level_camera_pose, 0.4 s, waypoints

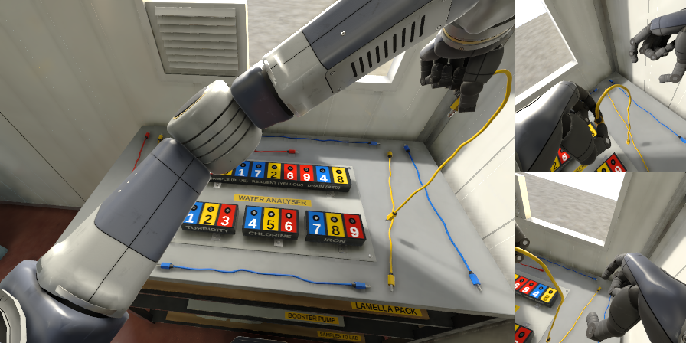R 457 202 329, -41 89 21, 10 -19 98, 38, tips 15 10 115, 15 83 116, 6 43 74, -10 41 65, -22 40 59. L 309 190 311, 30 94 -13, -40 0 -92, 2, tips 18 -34 107, 18 -57 109, 6 -44 64, -10 -41 56, -22 -41 51. Base. Camera 1388, 0 73 68, 100 0 0
R614550332459589521510481598038t500500500i500500500m500500500r500500500l500500500 L577548328530594487460500408002t500500500i500500500m500500500r500500500l500500500 B500500500

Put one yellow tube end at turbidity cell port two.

R617573330462591513506489599039l501499501 L578544327531594487460500408000t503475481i507526479m500499499r500499499l500499499
